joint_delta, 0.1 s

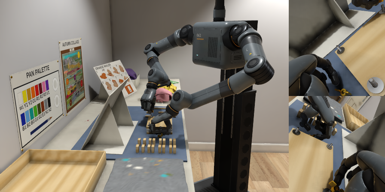R joints 35 64 -79 126 13 -47 61, 443 -90 75, 1 -1 -100, 84 55 0, 1, tips 17 33 107, 25 56 109, 6 45 66, -13 41 58. L joints 40 59 -82 109 22 -32 49, 498 105 24, 0 1 -100, -77 64 0, 12, tips 17 -27 108, 26 -66 109, 6 -44 75, -13 -40 67. Torso joints 736. Base. Camera 1155 1179 557, -46 -85 -26, -88 48 -2

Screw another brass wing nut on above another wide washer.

R494493499490492505501499t501504499i500496498m500500500r500500500 L484481503479480505504501t500500501i500500500m500500500r500500500 B500500500
